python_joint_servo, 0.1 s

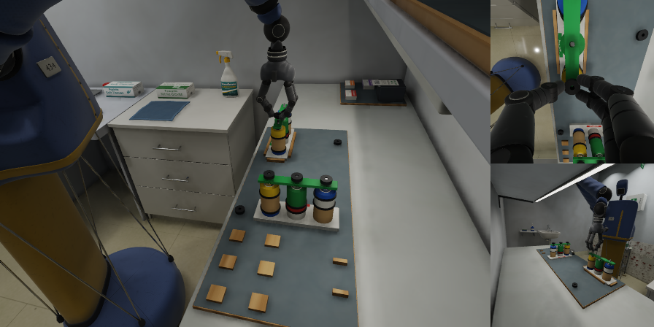R joints 119 12 -131 98 -53 24 -158, 785 -7 184, -1 0 -100, 88 -47 0, 18, tips 0 -24 176, 15 17 178, -15 17 178. Torso joints 704. Camera 561 -896 600, 9 82 -56, 98 -16 -8
arm.servo_j([2.079, 0.203, -2.281, 1.706, -0.926, 0.417, -2.766])
arm.gripper.move(0.018)
arm.move_thumb(0.000, -0.024, 0.176)
arm.move_index(0.015, 0.017, 0.178)
arm.move_middle(-0.015, 0.017, 0.178)
torso.move(0.704)

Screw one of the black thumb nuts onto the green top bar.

arm.servo_j([2.060, 0.211, -2.269, 1.701, -0.940, 0.404, -2.680])
arm.gripper.move(0.003)
arm.move_thumb(0.000, -0.011, 0.172)
arm.move_index(0.015, 0.006, 0.174)
arm.move_middle(-0.015, 0.005, 0.173)
